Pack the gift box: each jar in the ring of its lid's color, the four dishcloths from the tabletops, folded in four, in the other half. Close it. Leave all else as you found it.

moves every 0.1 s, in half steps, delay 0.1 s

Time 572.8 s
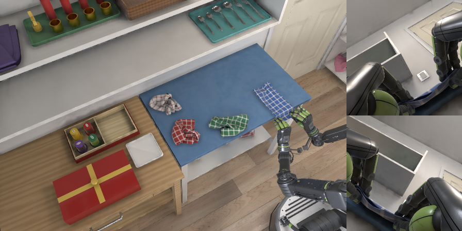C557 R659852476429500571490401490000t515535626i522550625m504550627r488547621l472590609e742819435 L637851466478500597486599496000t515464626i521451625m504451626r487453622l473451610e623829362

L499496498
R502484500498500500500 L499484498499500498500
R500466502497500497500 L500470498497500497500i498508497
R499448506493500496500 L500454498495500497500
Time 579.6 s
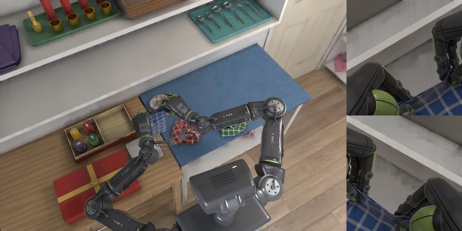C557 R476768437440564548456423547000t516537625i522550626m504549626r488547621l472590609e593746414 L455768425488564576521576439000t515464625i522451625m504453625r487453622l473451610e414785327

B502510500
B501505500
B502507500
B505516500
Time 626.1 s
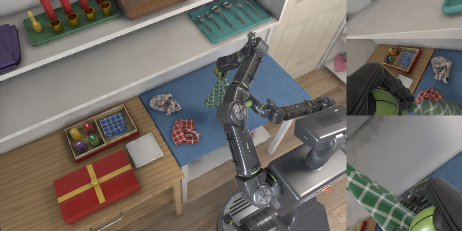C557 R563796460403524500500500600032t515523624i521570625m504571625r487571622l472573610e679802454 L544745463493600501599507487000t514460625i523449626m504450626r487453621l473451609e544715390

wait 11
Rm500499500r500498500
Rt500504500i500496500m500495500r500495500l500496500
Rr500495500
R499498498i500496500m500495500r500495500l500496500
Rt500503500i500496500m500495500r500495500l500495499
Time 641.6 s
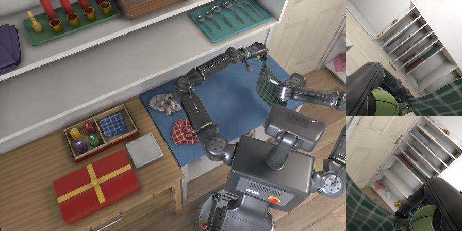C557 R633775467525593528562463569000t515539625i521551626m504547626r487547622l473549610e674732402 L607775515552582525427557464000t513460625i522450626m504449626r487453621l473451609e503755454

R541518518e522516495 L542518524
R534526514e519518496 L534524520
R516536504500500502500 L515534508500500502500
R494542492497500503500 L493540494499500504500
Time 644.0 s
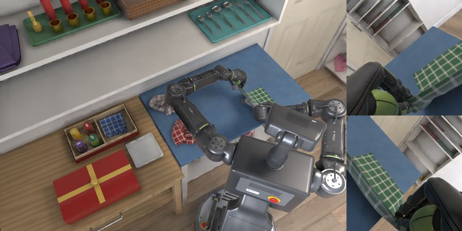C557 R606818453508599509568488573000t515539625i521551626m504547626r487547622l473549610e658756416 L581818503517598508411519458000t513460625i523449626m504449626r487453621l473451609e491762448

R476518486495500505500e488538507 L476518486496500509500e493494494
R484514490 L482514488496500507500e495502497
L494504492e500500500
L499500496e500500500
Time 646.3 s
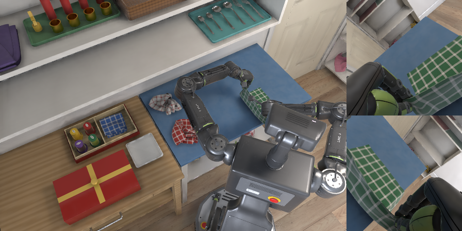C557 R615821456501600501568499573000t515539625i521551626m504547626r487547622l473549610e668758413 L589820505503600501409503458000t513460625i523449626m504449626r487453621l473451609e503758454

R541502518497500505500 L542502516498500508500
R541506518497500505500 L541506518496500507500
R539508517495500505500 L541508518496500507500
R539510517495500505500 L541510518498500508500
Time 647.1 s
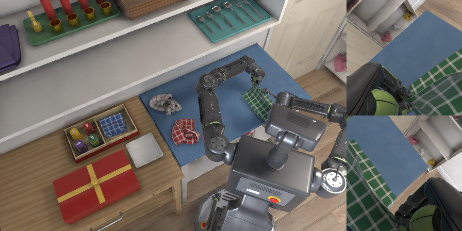C557 R631825464493599492568510573000t515539625i521551626m504547626r487547622l473549610e680762407 L606825513491600496410490458000t513460625i523449626m504449626r487453621l473451609e528761460

R532524514494500507500 L534524514496500507500
R532526514494500507500 L530526511496500507500
R530530513494500507500 L528530511498500510500
R526532512494500507500 L526532510498500510500
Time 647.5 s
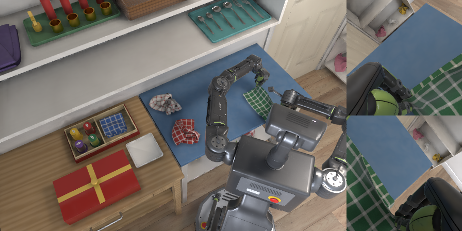C557 R638831467488599488567517572000t515539625i521551626m504547626r487547622l473549610e683765405 L612831517485599493411483459000t513460625i523449626m504449626r487453621l473451609e543766460

R524532512494500507500 L526532510498500510500
R519528508495500505500 L521528509498498508500
R513526505495500505500 L510520500
R510522502495500503500 L499506494500500502500
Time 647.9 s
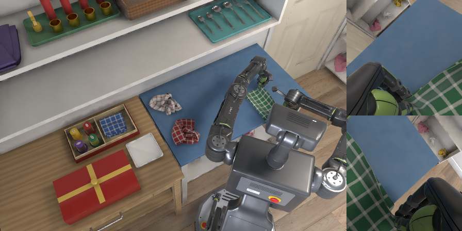C557 R642838470484597483566523571000t515539625i521551626m504547626r487547622l473549610e684770404 L617838519479597490412477459000t513460625i523449626m504449626r487453621l473451609e563774455

R504510501498500501500
R498502500
hold
hold
hold
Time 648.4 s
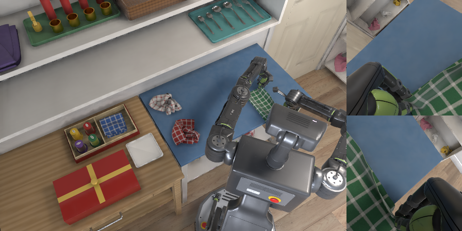C557 R643841470483597481566526571000t515539625i521551626m504547626r487547622l473549610e684772404 L617839519478597490412476459000t513460625i523449626m504449626r487453621l473451609e567775453

hold
hold
R496496499
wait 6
R500502498 L499506498503500495500
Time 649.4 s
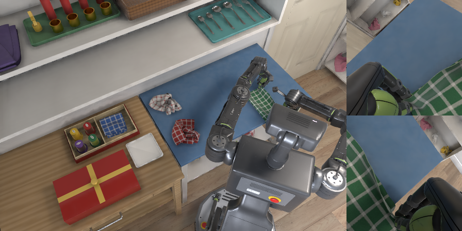C557 R643841470483597481566526571000t515539625i521551626m504547626r487547622l473549610e684772404 L617839519478597490412476459000t513460625i523449626m504449626r487453621l473451609e567775453

R500508498 L499516496505500489500
R500510498 L495518495505500487500
R498508500 L497514495505500487500
L499508496
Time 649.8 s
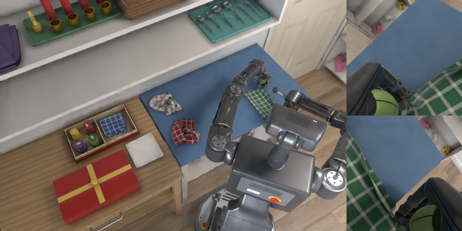C557 R643842470483597481566526571000t515539625i521551626m504547626r487547622l473549610e684773404 L618841519483598492411481458000t513460625i523449626m504449626r487453621l473451609e558776456

hold
hold
hold
hold
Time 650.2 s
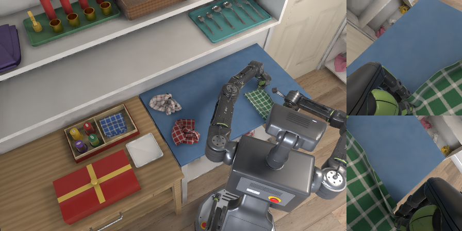C557 R643843470483597481566526571000t515539625i521551626m504547626r487547622l473549610e684773404 L618843519487599494410486458000t513460625i523449626m504449626r487453621l473451609e555777457

hold
L495498495
hold
hold
R500498498
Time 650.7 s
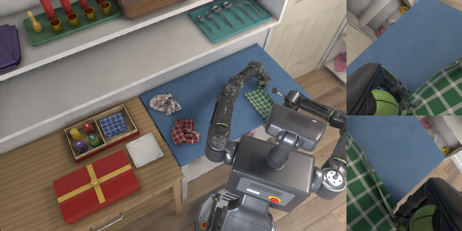C557 R643843470483597481566525571000t515539625i521551626m504547626r487547622l473549610e684773404 L617843519487599494410486458000t513460625i523449626m504449626r487453621l473451609e554776457

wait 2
Lt503485495r500499500
Rt501508497i500498499m500502499r500505500l499505500 Lt503492497i498503499m500499499r500494501l498495501
Rt500495499i500510501m500511500r500513500l498515501 Lt502506500i499490501m500489500r500489501l498486501
Rt500486499i500516500m501517500r499521500l499521500 Lt502515499i499487499m500487499r499480501l500479500
Rt500484500i500517500m501521501r500518501l500514500 Lt502517500i499482500m500487499r500485500
Ri500512499m500513500r501511500 Li500485499m500490500r501492499l501491499
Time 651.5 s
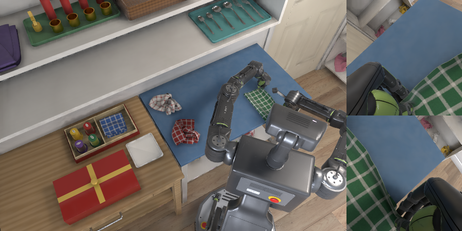C557 R643843470483597481566526571007t515536624i521558626m504556625r487559622l471562610e684773404 L617843519487599494410486458007t515464625i521444627m504441625r487443622l471439610e554776457

Rt500495500i500505499l501504499 Lt500505500i500492499r501494499l501496499
hold
hold
hold
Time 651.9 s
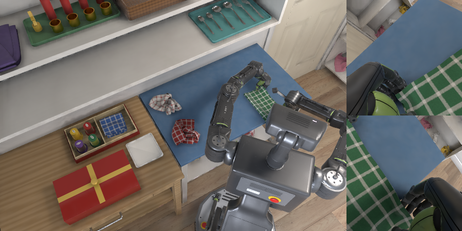C557 R643843470483597481566526571030t515524624i521570625m504569625r488569622l472570609e684773404 L617843519487599494410486458030t515476624i521430626m504431625r488432621l472429609e554776457

hold
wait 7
R506486501504500499500 L504486499503500495500e496490501
R514472503508500494500 L512472503505500489500
R512458503511500490500 L510456502506500485500
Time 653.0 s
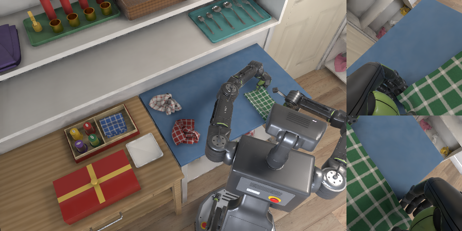C557 R644841471484597483566524571031t515524624i521570625m504569625r488570622l472572609e684773403 L618842520490599495410489458030t515476624i521431625m504431625r488430621l473428609e554776457

R504452499511500488500 L505450497505500487500
R497448495513500489500 L493446496507498489500
R490448491511500490500e500470502 L488448491504500491500
R478454487508500494500 L478454487
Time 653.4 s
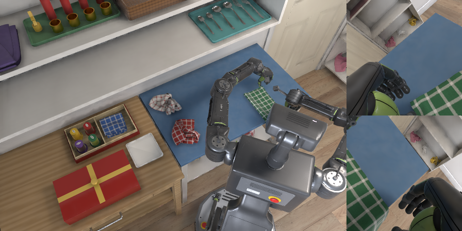C557 R645832471492599492568512573031t515524624i521570625m504569625r488570622l472572609e686768403 L619832520499600500410498457030t515476624i521431625m504431625r488430621l473428609e546770459

R471458485505500495500 L473458483500500498500
R469462483503500497500 L467462482
R468462480503500497500 L465460482
R466462480503500497500 L465460482
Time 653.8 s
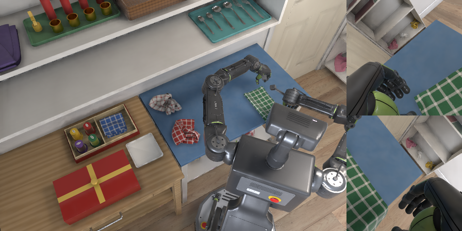C557 R640824469495600495568507573031t515524624i521570625m504569625r488570622l472572609e684763404 L614824517500600500410500457030t515476624i521431625m504431625r488430621l473428609e535764460

R466462480503500497500e483476510 L468462480
R466464480503500497500e484474509 L468462480e466472496
R468464480503498497500 L467462482
R470464481503498497500 L469464483
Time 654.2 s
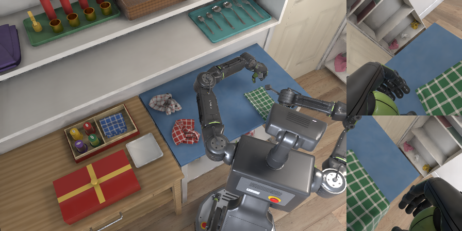C557 R632815465498600498568503573031t515524624i521570625m504569625r488570622l472572609e681758406 L606815513500600500410500457030t515476624i521431625m504431625r488430621l473428609e525758460

R473466483503500497500 L473468483
R478474487 L478474487
R486482491502500499500 L486480491
R494492492 L493488494
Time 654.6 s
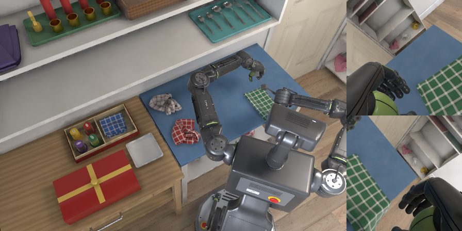C557 R627809462500600500568500573031t515524624i521570625m504569625r488570622l472572609e677754407 L601810511500600500410500457030t515476624i521431625m504431625r488430621l473428609e518754458

R499496496
L501498496
hold
hold
hold
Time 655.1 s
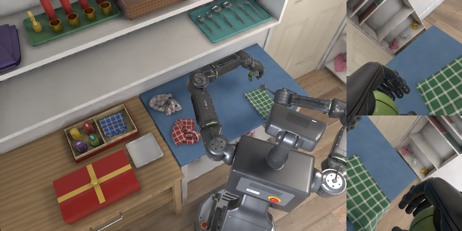C557 R626809462500600500568500574031t515524624i521570625m504569625r488570622l472572609e677754408 L600809510500600500409500457030t515476624i521431625m504431625r488430621l473428609e517753458

R503498497 L502498499
hold
hold
L503496497
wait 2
B500498502
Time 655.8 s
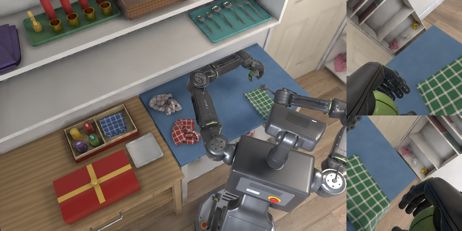C557 R626809462500600500568500574031t515524624i521570625m504569625r488570622l472572609e677754407 L600809510500600500410500457030t515476624i521431625m504431625r488430621l473428609e517753458

B499492508
B498484517
B497475526
B496467534
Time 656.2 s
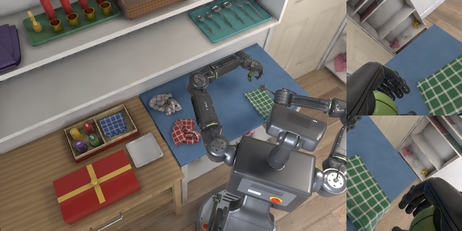C557 R626809462500600500566500575031t515524624i521570625m504569625r488570622l472572609e679754408 L599809510501600500410500456030t515476624i521431625m504431625r488430621l473428609e518753455

B496459542
B495452549
B495447555
B495442560
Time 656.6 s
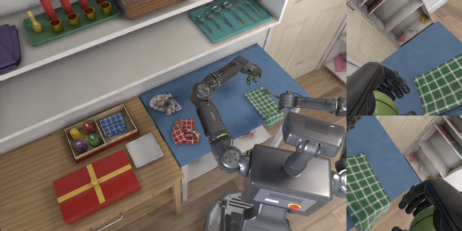C557 R628809458500600500556500583031t515524624i521570625m504569625r488570622l472572609e687754412 L595809503500600500417500445030t515476624i521431625m504431625r488430621l473428609e521753439

B495437566
B495433569
B495430572
B495430572
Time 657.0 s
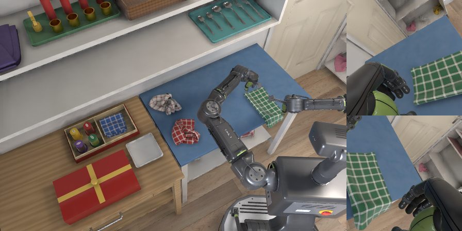C557 R631809454500600500539500592031t515524624i521570625m504569625r488570622l472572609e697754420 L590809492500600500429500430030t515476624i521431625m504431625r488430621l473428609e530753415

B495430572
B495431572
B495433570
B495436566
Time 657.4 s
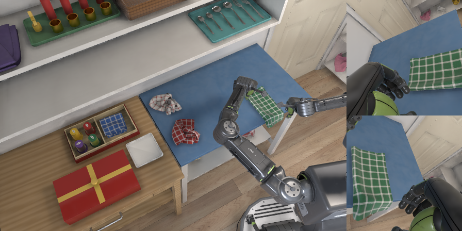C557 R636809451500600500519500598031t515524624i521570625m504569625r488570622l472572609e707754432 L588809479500600500446500416030t515476624i521431625m504431625r488430621l473428609e545754390

B495441561
B495446556
B495452549
B496458544
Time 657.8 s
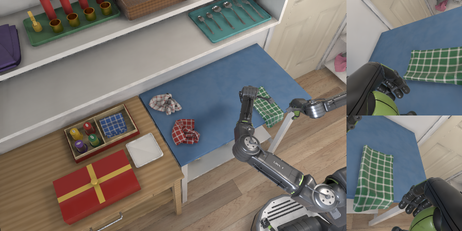C557 R640809449500600500502500600031t515524624i521570625m504569625r488570622l472572609e714754443 L588809468500600500460500408030t515476624i521431625m504431625r488430621l473428609e562754372

B497466536
B497474527
B497483518
B499491509
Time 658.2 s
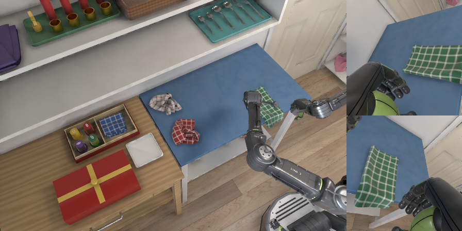C557 R643809448500600500489500599031t515524624i521570625m504569625r488570622l472572609e717754450 L589809461500600500473500404030t515476624i521431625m504431625r488430621l473428609e574754363

hold
hold
hold
hold
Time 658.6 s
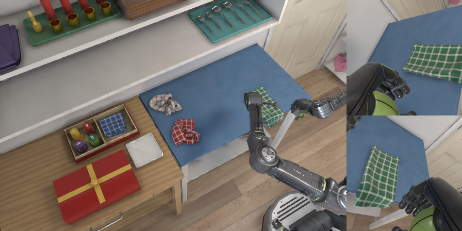C557 R643809448500600500487500599031t515524624i521570625m504569625r488570622l472572609e717754452 L589809460500600500474500403030t515476624i521431625m504431625r488430621l473428609e576753362

hold
hold
L502498499
hold
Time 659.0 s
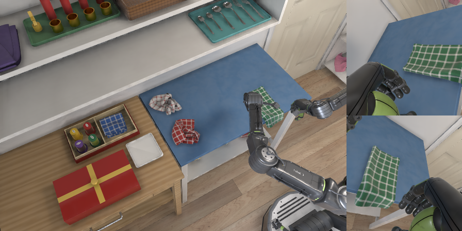C557 R643809448500600500487500599031t515524624i521570625m504569625r488570622l472572609e717754452 L589809459500600500474500403030t515476624i521431625m504431625r488430621l473428609e576753362

hold
Rt500499500i500501500m500502500r500502500l500502500 L505498497t500501500i500499500m500499500r500499500l500499500
R508502500505496503500t500487500i500513500m500514500r500512500l500514500 L512502491502494499500t500513500i500487500m500487500r500487500l500487500
R512508501513490507500t500481500i500519500m500517500r500514500l501516501 L523508483507488497500t500519500i500481500m500483500r500482500l500481500
R518516504520486511500i500516500m500516500r500514500 L531514474512482494500m500484500r500485500
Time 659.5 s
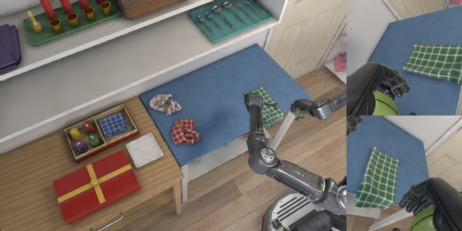C557 R644809448498600503485497599043t515518624i521576625m504577626r488576622l472580610e718754452 L590810458501600501477502403042t515482625i521424625m504424626r488423621l473421609e575753361

R519520505522484513500r500510499 L538518468512478493500r500492500
R522522503524482514500l500503499 L543520465512476493500
R522522503524482514500 L545520465512476493500e493486476
R521522505525482514500 L543520465512476491500m500499500e493496478
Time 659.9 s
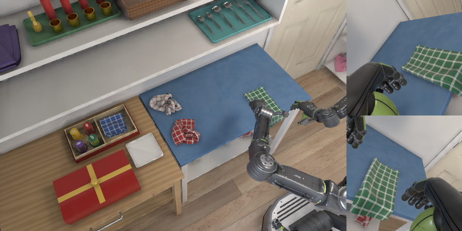C557 R647814449488597519474479594068t515505624i521588625m504588626r488588621l473588610e724756454 L598814452505599511493511401067t515495624i521412625m504412625r488412621l473409609e572751354

R519522506523482516500 L543520467512476491500
R517524506523484516500e525518506 L542522469512476491500
R517524506524484514500 L540524470514478491500
R517524506524484514500 L533526475516480493500
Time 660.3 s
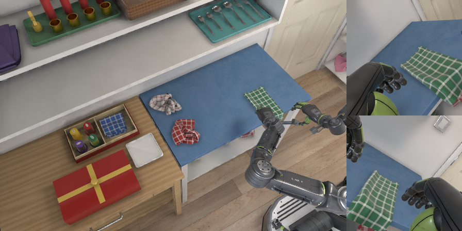C557 R650819452474591533466459585069t515505624i521588625m504589625r488589621l473590609e730760455 L607819446508597522512521403068t515495624i521412625m504412625r488412621l473409609e570754349

R515526506522484513500 L528526478517482498500
R515526506522486511500 L524524483524488503500
R513524505522488511500 L520522486529494509500e497558487
R511524507520490513500e516538500 L517522490530496511500e500560490
